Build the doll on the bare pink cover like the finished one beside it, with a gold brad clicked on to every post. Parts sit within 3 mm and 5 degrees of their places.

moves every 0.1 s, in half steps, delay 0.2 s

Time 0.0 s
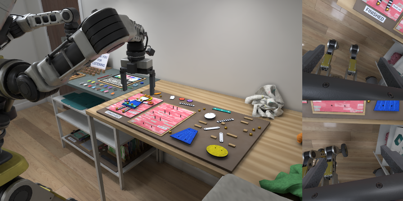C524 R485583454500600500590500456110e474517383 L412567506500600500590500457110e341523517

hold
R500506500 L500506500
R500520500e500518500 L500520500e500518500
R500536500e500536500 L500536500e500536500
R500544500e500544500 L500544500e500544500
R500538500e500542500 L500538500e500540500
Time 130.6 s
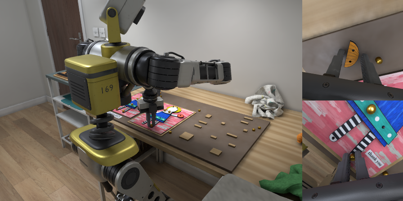C524 R495635480500600500595500533012e563567460 L504638588500600500534500406035e441557565

R500500500500500500507
hold
hold
hold
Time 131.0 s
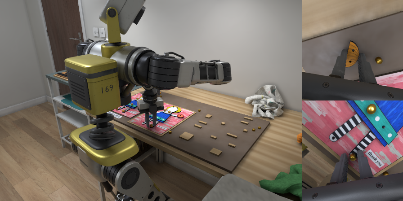C524 R495635480500600500595500533019e563567460 L504638588500600500534500406023e441557565

R500492502 L500490500500500500495
R500484500 L500476500
R500476500 L501462496500496500500
R502472500 L505456487500488500500
R505474497500496500500 L513460471500470500500
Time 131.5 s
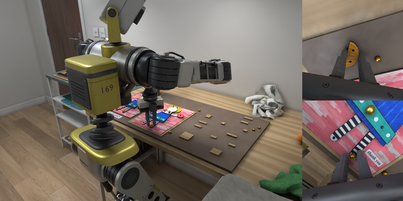C524 R495634480500600500595500533019e563566460 L504636588500600500534500406023e440556565

R513480491500490500503 L519470453500452500500e504476501
R531488482500478500500 L524480438500438500500e512478498
R549494472500464500504 L528490427498430500500e516486497
R566502462500454500500 L528498425498426500500e520492496
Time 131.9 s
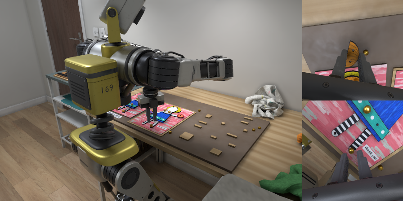C524 R497628479500600500593500538022e567562457 L507628580500600500558500419023e440550566

R569506460498452500500 L528498427500426500500
R562510463498456500500e538474427 L530498425500426500500
R549510472500464500500e525476442 L528500425498426500500
R529508482500478498500 L528502425498426500500
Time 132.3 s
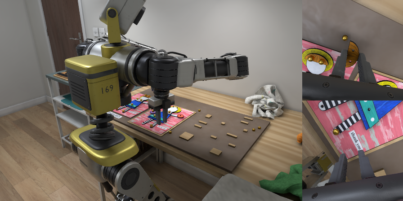C524 R509628472500600500578500562024e575558446 L512627566500600500589500454023e444549565

R515506493500490498500 L528502425500424500500
R505504497500496500500 L528500427500424500500
L528500427500426498500
R500500500 L528504427500428498500
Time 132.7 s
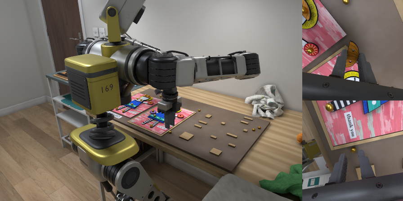C524 R516630468500600500566500576024e578555437 L519627550500600500600500507023e452548563

L529508429500430500500e551500478
L525512440500440500500
L517512454500452500500
L511510471500468500500
